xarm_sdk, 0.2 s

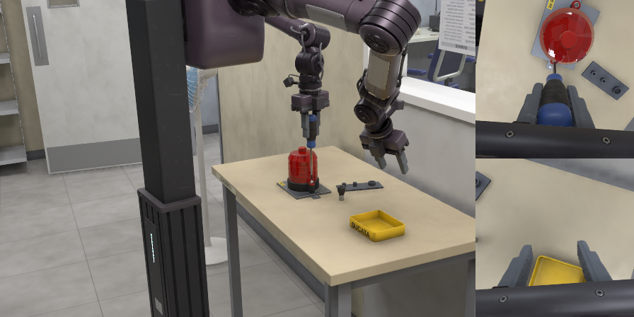R 427 -249 944, 49 13 -86, 25 -97 0, 55. L 381 51 981, 0 0 -100, 99 12 0, 29. Base. Camera -651 -1378 1476, 45 84 -31, 87 -49 -5
right.set_servo_cartesian([426.7, -249.4, 944.4, -179.9, -30.3, 14.6])
right.set_gripper_position(429)
left.set_servo_cartesian([380.7, 51.2, 981.0, 179.9, 0.0, 96.6])
left.set_gripper_position(224)
base.move(0.0, 0.0, 0.0)

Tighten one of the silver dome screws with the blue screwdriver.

right.set_servo_cartesian([426.7, -249.3, 944.3, -179.9, -30.3, 14.6])
left.set_servo_cartesian([380.9, 51.7, 981.3, 180.2, 0.3, 124.4])
left.set_gripper_position(0)
